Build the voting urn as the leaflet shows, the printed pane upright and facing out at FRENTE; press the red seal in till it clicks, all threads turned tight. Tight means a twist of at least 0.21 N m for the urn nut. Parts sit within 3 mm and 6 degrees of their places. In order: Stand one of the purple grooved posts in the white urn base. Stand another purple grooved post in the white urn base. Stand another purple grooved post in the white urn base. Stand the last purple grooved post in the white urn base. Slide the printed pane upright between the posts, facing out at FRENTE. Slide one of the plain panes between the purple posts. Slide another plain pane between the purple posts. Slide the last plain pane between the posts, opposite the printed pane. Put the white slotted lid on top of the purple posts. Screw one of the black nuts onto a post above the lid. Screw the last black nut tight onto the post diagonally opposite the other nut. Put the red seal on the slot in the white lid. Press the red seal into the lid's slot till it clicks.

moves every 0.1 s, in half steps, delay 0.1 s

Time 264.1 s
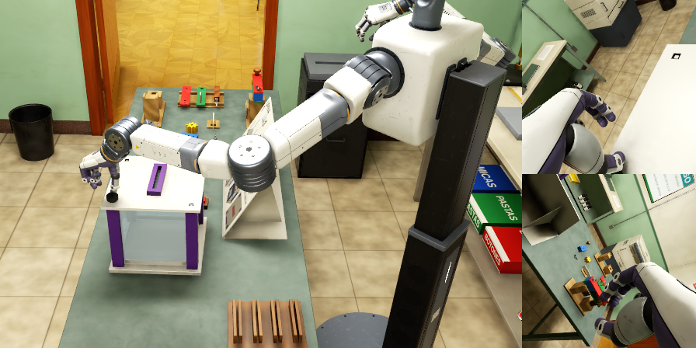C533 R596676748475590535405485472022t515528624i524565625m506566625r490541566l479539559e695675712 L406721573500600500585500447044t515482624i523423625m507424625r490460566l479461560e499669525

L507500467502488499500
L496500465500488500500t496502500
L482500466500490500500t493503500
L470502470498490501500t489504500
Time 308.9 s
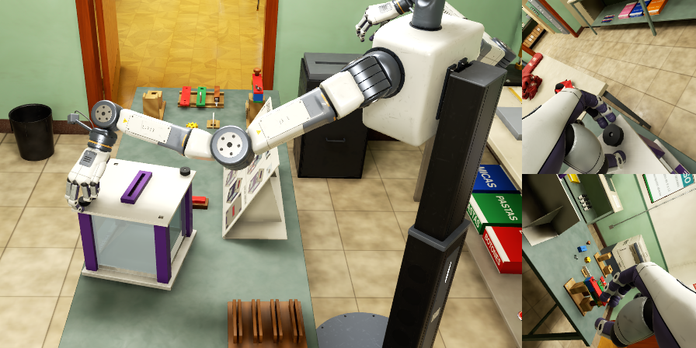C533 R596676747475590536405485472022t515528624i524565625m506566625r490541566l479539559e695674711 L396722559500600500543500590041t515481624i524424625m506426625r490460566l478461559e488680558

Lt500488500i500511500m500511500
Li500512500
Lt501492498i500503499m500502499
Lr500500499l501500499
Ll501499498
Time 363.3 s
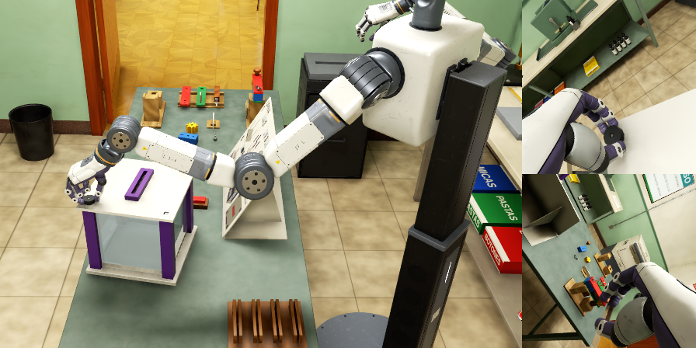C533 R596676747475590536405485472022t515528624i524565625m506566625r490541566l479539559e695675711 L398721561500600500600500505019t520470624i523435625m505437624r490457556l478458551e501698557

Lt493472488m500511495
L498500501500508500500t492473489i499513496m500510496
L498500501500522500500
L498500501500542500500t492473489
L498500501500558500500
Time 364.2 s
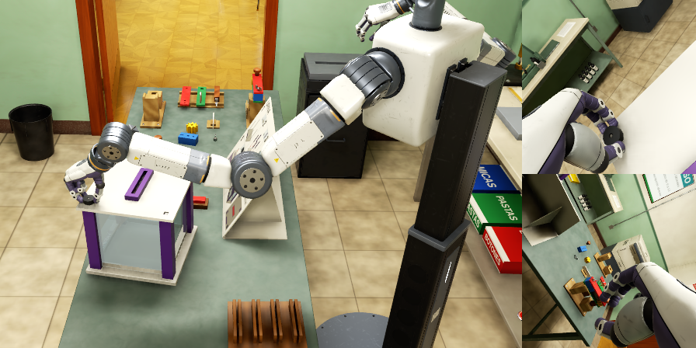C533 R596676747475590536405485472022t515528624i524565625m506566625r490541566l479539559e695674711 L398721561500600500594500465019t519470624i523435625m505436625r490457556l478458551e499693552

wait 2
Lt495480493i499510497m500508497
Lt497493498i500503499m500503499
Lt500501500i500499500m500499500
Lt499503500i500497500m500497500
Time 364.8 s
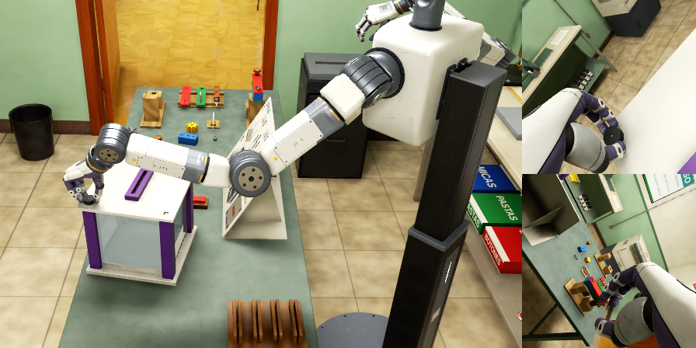C533 R596676747475590536405485472022t515528624i524565625m506566625r490541566l479539559e695674711 L398721561500600500590500457021t520471624i524435625m505436625r490457556l478458551e498692551

Lt499504500i500495500m500495500
Lt496511500i500489500m501488500r500502504l500500503
Lt495512500i500492500m501491500r500501503l500501503
Lt496507500r500502507l501502506
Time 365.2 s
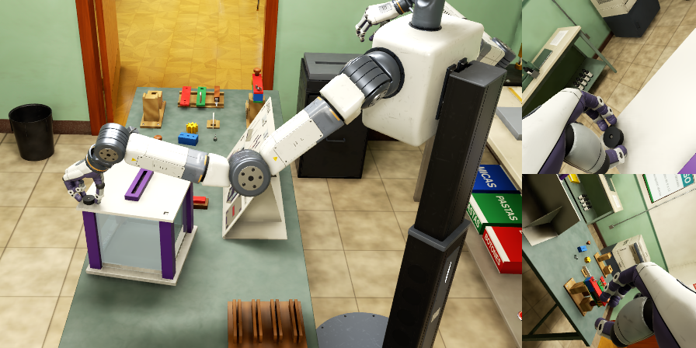C533 R596676747475590536405485472022t515528624i524565625m506566625r490541566l479539559e695674711 L398721561500600500590500457031t519476624i524429625m505430625r490457556l478458551e498692551

Lt498501500r500501504l500501504
Lr500500504
Lr500500502l500500502
Lr500500502
Lr500500502
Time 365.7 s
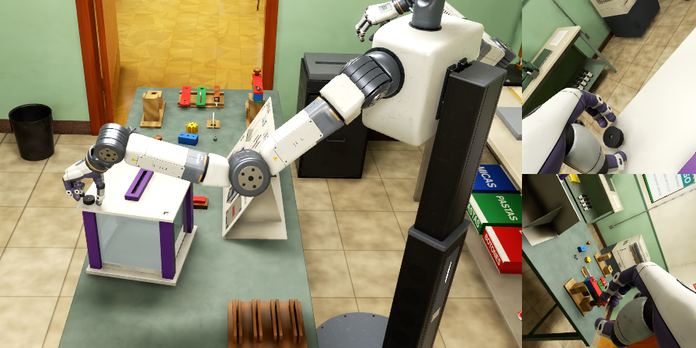C533 R596676747475590536405485472022t515528624i524565625m506566625r490541566l479539559e695674711 L398721561500600500590500457043t516482624i524424625m506424625r490459564l478460558e498692551

Lr500500502l501500501
Lr500501501
Lr500501501
L500490500l500501501
L500474500
L509454506502496496500
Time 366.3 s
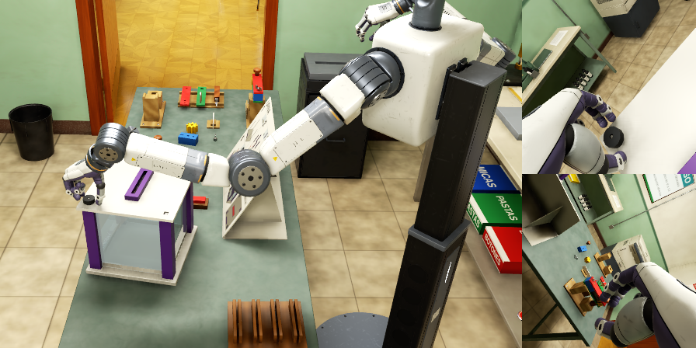C533 R596676747475590536405485472022t515528624i524565625m506566625r490541566l479539559e695674711 L398721561500600500590500457043t516482624i524424625m506424625r490460566l479461559e498692551

L524438518506490491500
L545440535509484482500
L565454555512476475500
L578476570513470469500
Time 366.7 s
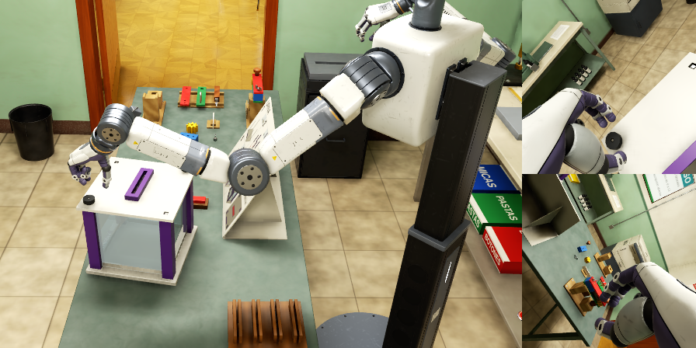C533 R596676747475590536405485472022t515528624i524565625m506566625r490541566l479539559e695674712 L404710565507600505593495464043t516482624i524424625m506424625r490460566l478461560e497691551

L583490581513470472500
L583500584508474480500
L584510583501482490500
L589516580494490502500
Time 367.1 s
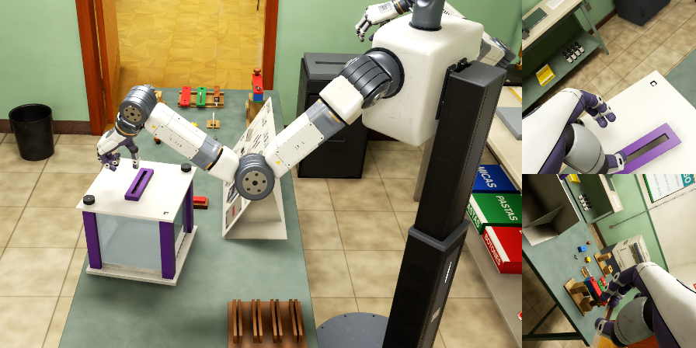C533 R596676747475590536405485472022t515528624i524565625m506566625r490541566l479539559e695674712 L420707581520597514597483481043t516482624i524424625m506424625r490460566l478461560e501698557

L598514574491498511500
L603512568488504518500
L608508560487508521500
L603510554487510521500
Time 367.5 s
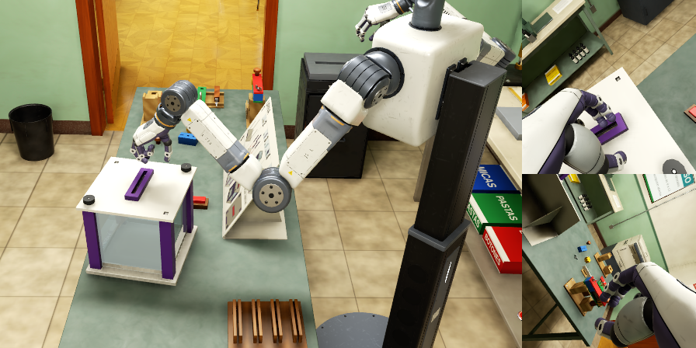C533 R596676747475590536405485472022t515528624i524565625m506566625r490541566l479539559e695674712 L438710595511599508598490483043t516482624i524424625m506424625r490460566l478461560e513710561

L594516543488510518500
L569524531492506513500
L534532516496504508500
L509530506
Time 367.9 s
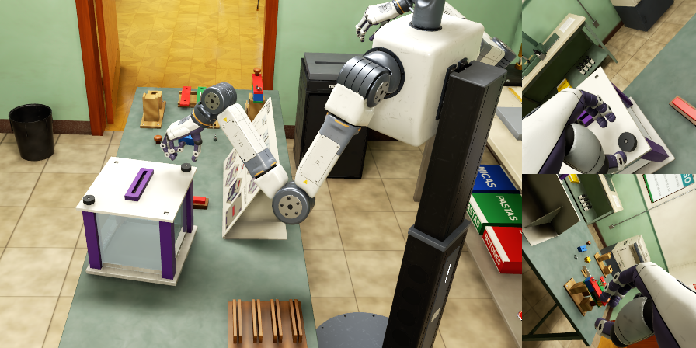C533 R596676747475590536405485472022t515528624i524565625m506566625r490541566l479539559e695674712 L453713602501600500598499479043t516482624i524424625m506424625r490460566l478461560e527717559

L500518500
hold
hold
hold
L500510500
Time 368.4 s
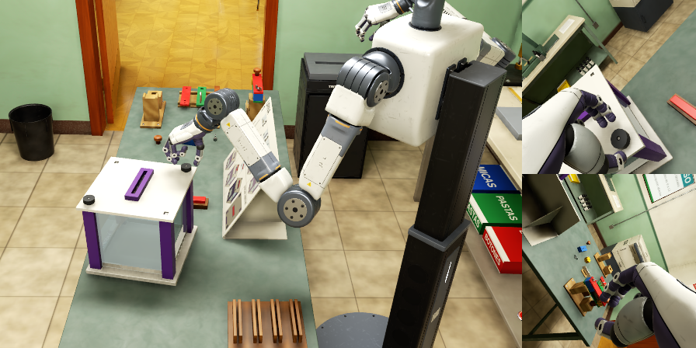C533 R596676747475590536405485472022t515528624i524565625m506566625r490541566l479539559e695674711 L455716603499600500597501478043t516482624i524424625m506424625r490460566l478461560e531719558

L500520500
L501526502
L501522502
L501514502
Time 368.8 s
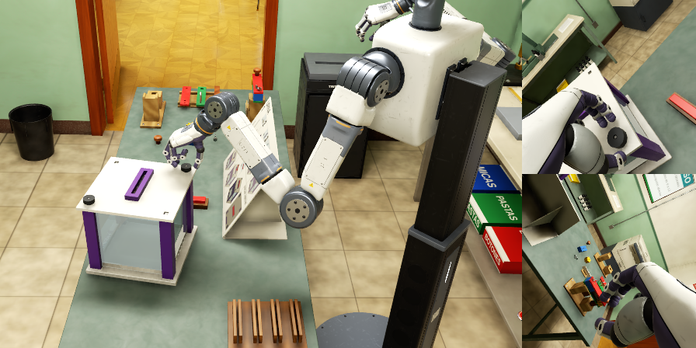C533 R596676747475590536405485472022t515528624i524565625m506566625r490541566l479539559e695674711 L455719603500600500597500478043t516482624i524424625m506424625r490460566l478461560e532719557

hold
hold
hold
Lt499489500i500511500m500511500
hold
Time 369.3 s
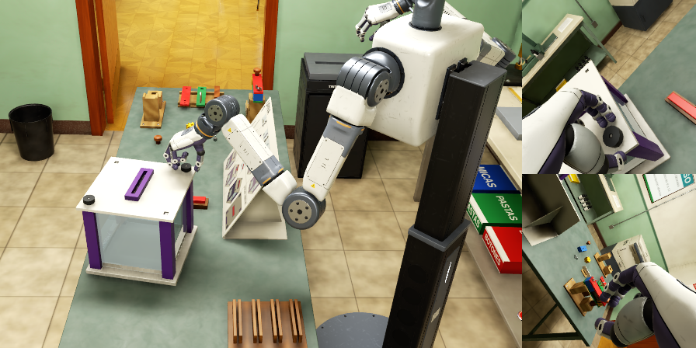C533 R596676747475590536405485472022t515528624i524565625m506566625r490541566l479539559e695674711 L455721603500600500597500478043t516482624i524424625m506424625r490460566l478461560e534720557

Lt500489500i500511500m500511500
Lt501495499i500502499m500502499
Lt502480493i499508497m500509496r500500498l500499498
Lt504464484i498516494m499516492r500500497l501500497
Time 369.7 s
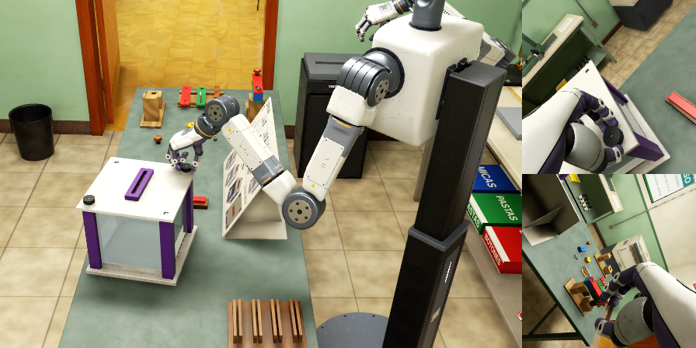C533 R596676747475590536405485472022t515528624i524565625m506566625r490541566l479539559e695674711 L455721603500600500597500478024t515473624i524434625m506434625r490460566l478461560e534720557

Lt505458479i497520493m499520491l501499497
Lt505460480m499520491r500500497l501499497
Lt505459479i497521492m500522490r500500497
Ll500500498
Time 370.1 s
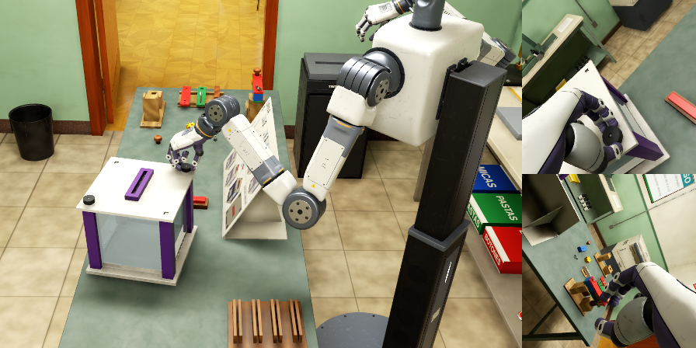C533 R596676747475590536405485472022t515528624i524565625m506566625r490541566l479539559e695674711 L455721603500600500597500478019t516470624i524436624m505435624r490460562l479460556e534720557

Lt504461481i497519493m499521491r500500497l500500498
Lt503464483i496517494m497518492l500500498
Lt501468486i496514495m497516493r500499497l500499498
Lt502471489i497512496m499514494l500499498
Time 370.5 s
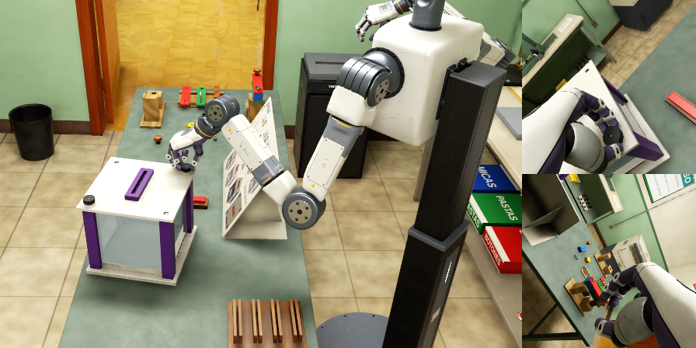C533 R596676747475590536405485472022t515528624i524565625m506566625r490541566l479539559e695674711 L455721603500600500597500478020t516470624i524436625m506435625r490460559l479460553e534720557

Lt502474490i498511496m500513494r500499498l500499498
Lt502475491i499511497m500512495r500499498
L499500498500506500500t501476491i499510497l500499499
L499500498500518500500t501475491i498511497r499499499
L499500498500534500500t501474490r499498499
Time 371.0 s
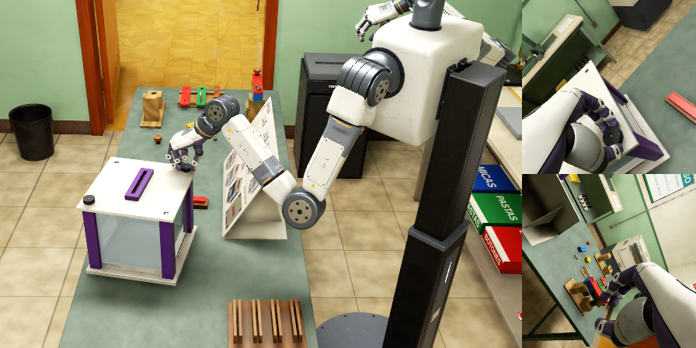C533 R596676747475590536405485472022t515528624i524565625m506566625r490541566l479539559e695674711 L455721603499600500597500477020t516471624i524436625m506435625r490459556l478458551e534720557

L500500500502548499500t501471489i498513496m500514494
L500500500502552499500t500470488i498515495
L500500500500546500500t498470488
L501498502500530500500t495471488
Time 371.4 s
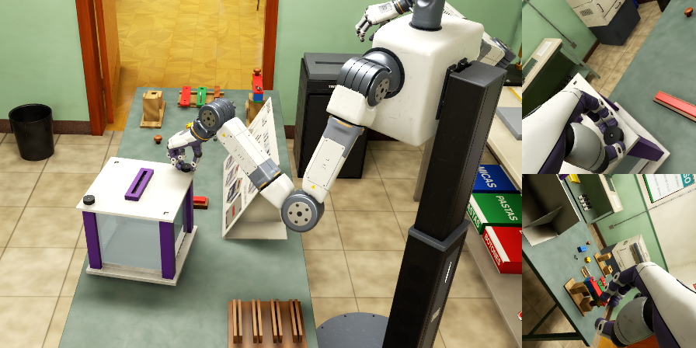C533 R596676747475590536405485472022t515528624i524565625m506566625r490541566l479539559e695674711 L455721603500600500590500456020t520471624i523435625m506436625r490457556l478458551e532717551

L502498503500514500500t492471488
Lt490472488m500511495
hold
Lt489472488i499515495m500510495
Lt495479493i500512497m500508497
Lt496493498i500504499m500503499
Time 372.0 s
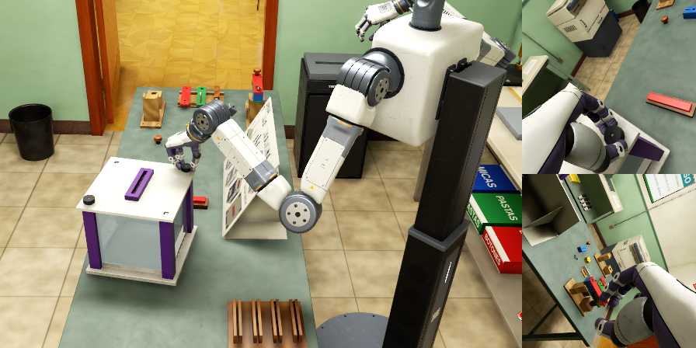C533 R596676747475590536405485472022t515528624i524565625m506566625r490541566l479539559e695674711 L455721603500600500581500441019t523470624i523434625m505438624r490457556l478458551e531716548

Lt500501500i500499500m500499500
Lt500503500i499497500m500497500
Lt500505500i499495500m500495500
L501500502t495511500i500489500m501488500r500502504l501502503
Lt494510500i501493500m501487500r500501504l500501503
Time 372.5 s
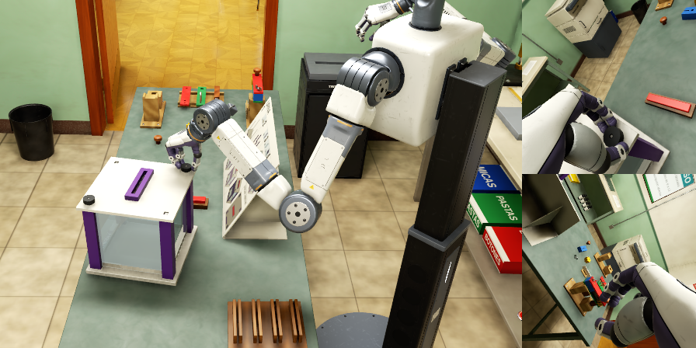C533 R596676747475590536405485472022t515528624i524565625m506566625r490541566l479539559e695674711 L455721603500600500580500440028t523474624i522430625m505433625r490457556l478458551e531716548

Lt494506500m501492500r500502507l500501504
Lt496502500m500498500r500500504l500501502
Ll501503504
Lt498500500r500500502l501502503
